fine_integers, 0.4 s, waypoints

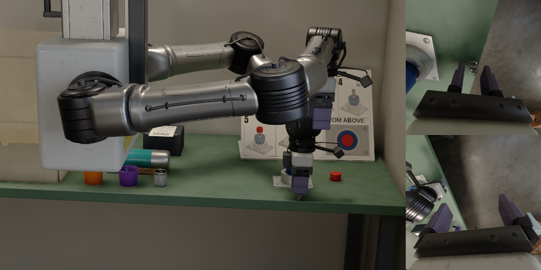R 521 24 274, 0 0 -100, 0 -100 0, 94. L 506 200 37, 0 0 -100, 0 -100 0, 33. Camera 327 -1500 675, -5 96 -28, 100 5 2
52100,2399,27387,31414,0,6,9400,50599,20038,3710,31403,0,14,3306

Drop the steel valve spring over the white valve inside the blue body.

52102,2406,27386,31415,0,6,9400,50605,20038,3597,31399,12,13,1006
